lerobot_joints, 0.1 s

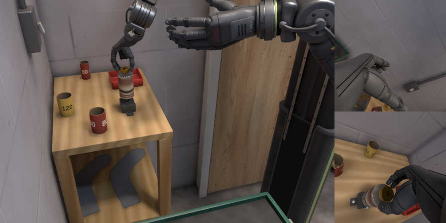R joints 78 76 -113 116 41 -70 115, 415 -396 1024, -7 12 -99, 54 -83 -14, 41, tips 12 13 104, 20 66 105, 6 66 106, -8 34 55, -18 33 50. L joints 17 26 -13 135 48 -57 102, 478 57 1325, 17 -98 2, -95 -16 28, 81, tips 13 10 103, 18 -89 104, 3 -89 105, -11 -90 102, -24 -88 86. Torso joints 933. Base. Camera 811 509 1474, -45 -71 -54, -85 53 0
{"right_j1.pos": 78.3, "right_j2.pos": 76.0, "right_j3.pos": -112.6, "right_j4.pos": 115.8, "right_j5.pos": 40.7, "right_j6.pos": -70.3, "right_j7.pos": 115.4, "right_grip.pos": 51, "right_thumb_x.pos": 12.4, "right_thumb_y.pos": 12.7, "right_thumb_z.pos": 104.4, "right_index_x.pos": 19.7, "right_index_y.pos": 66.2, "right_index_z.pos": 105.5, "right_middle_x.pos": 5.6, "right_middle_y.pos": 66.5, "right_middle_z.pos": 105.6, "right_ring_x.pos": -8.0, "right_ring_y.pos": 33.7, "right_ring_z.pos": 55.0, "right_little_x.pos": -17.9, "right_little_y.pos": 32.6, "right_little_z.pos": 49.7, "left_j1.pos": 17.3, "left_j2.pos": 26.2, "left_j3.pos": -12.6, "left_j4.pos": 134.5, "left_j5.pos": 48.0, "left_j6.pos": -56.8, "left_j7.pos": 102.1, "left_grip.pos": 100, "left_thumb_x.pos": 12.6, "left_thumb_y.pos": 10.3, "left_thumb_z.pos": 103.3, "left_index_x.pos": 17.8, "left_index_y.pos": -89.0, "left_index_z.pos": 104.3, "left_middle_x.pos": 3.3, "left_middle_y.pos": -89.5, "left_middle_z.pos": 105.3, "left_ring_x.pos": -10.6, "left_ring_y.pos": -90.1, "left_ring_z.pos": 102.1, "left_little_x.pos": -23.7, "left_little_y.pos": -87.9, "left_little_z.pos": 85.7, "t1.pos": 933.4, "forward.pos": 0.0, "left.pos": 0.0, "turn_left.pos": 0.0}

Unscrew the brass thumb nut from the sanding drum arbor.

{"right_j1.pos": 78.8, "right_j2.pos": 74.3, "right_j3.pos": -112.8, "right_j4.pos": 115.0, "right_j5.pos": 43.1, "right_j6.pos": -74.3, "right_j7.pos": 121.6, "right_grip.pos": 51, "right_thumb_x.pos": 12.2, "right_thumb_y.pos": 12.8, "right_thumb_z.pos": 104.4, "right_index_x.pos": 19.9, "right_index_y.pos": 66.8, "right_index_z.pos": 104.7, "right_middle_x.pos": 5.6, "right_middle_y.pos": 66.4, "right_middle_z.pos": 105.6, "right_ring_x.pos": -8.0, "right_ring_y.pos": 33.8, "right_ring_z.pos": 54.5, "right_little_x.pos": -17.7, "right_little_y.pos": 32.6, "right_little_z.pos": 49.7, "left_j1.pos": 17.2, "left_j2.pos": 26.2, "left_j3.pos": -12.6, "left_j4.pos": 134.7, "left_j5.pos": 48.0, "left_j6.pos": -56.9, "left_j7.pos": 102.2, "left_grip.pos": 100, "left_thumb_x.pos": 12.6, "left_thumb_y.pos": 10.3, "left_thumb_z.pos": 103.3, "left_index_x.pos": 17.8, "left_index_y.pos": -89.0, "left_index_z.pos": 104.3, "left_middle_x.pos": 3.3, "left_middle_y.pos": -89.5, "left_middle_z.pos": 105.3, "left_ring_x.pos": -10.6, "left_ring_y.pos": -90.1, "left_ring_z.pos": 102.1, "left_little_x.pos": -23.7, "left_little_y.pos": -87.9, "left_little_z.pos": 85.8, "t1.pos": 933.4, "forward.pos": 0.0, "left.pos": 0.0, "turn_left.pos": 0.0}
